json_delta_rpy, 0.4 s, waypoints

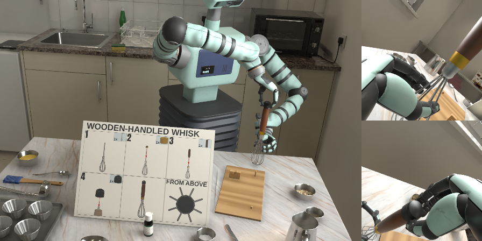R 462 9 1063, -1 0 -100, 88 47 -1, 17, tips 12 23 104, 18 56 105, 3 51 105. L 461 13 882, 34 -94 -5, -94 -34 -5, 22, tips 13 -20 104, 18 -53 105, 3 -56 105. Base. Camera 1472 -874 1582, -81 42 -42, 44 90 5

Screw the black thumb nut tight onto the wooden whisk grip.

{"right": {"position": {"x": 1.5, "y": 0.6, "z": 0.9}, "rotation": {"roll": -0.1, "pitch": -0.8, "yaw": -51.0}, "grip": 0.00, "thumb": {"thumb_x": 1.6, "thumb_y": 9.6, "thumb_z": -2.3}, "index": {"index_x": -0.8, "index_y": -6.8, "index_z": -2.0}, "middle": {"middle_x": 0.0, "middle_y": -1.3, "middle_z": -0.5}}, "left": {"position": {"x": 0.0, "y": 0.2, "z": 0.2}, "rotation": {"roll": 0.5, "pitch": -0.3, "yaw": 0.0}, "grip": 0.09, "thumb": {"thumb_x": 1.6, "thumb_y": -14.0, "thumb_z": -3.4}, "index": {"index_x": -0.5, "index_y": 7.6, "index_z": -2.3}, "middle": {"middle_x": -0.1, "middle_y": 6.0, "middle_z": -2.5}}}
